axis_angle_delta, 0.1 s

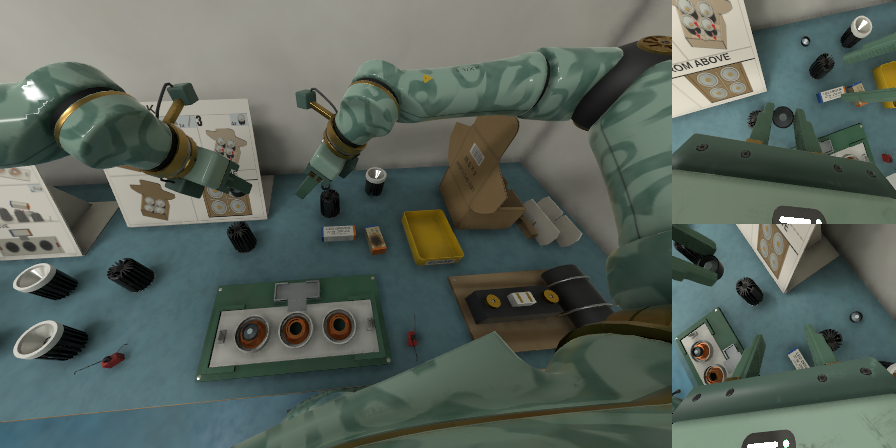R 517 -88 186, 33 44 -83, 80 -60 0, 56. L 525 45 213, 39 -37 -84, -69 -72 0, 29. Base. Camera 166 -26 498, 58 -20 -79, -33 -94 0

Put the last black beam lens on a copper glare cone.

right position: 0.0 0.1 0.0
left position: 0.0 0.1 0.0; gripper: 2.3
base: -0.2 -1.5 0.3
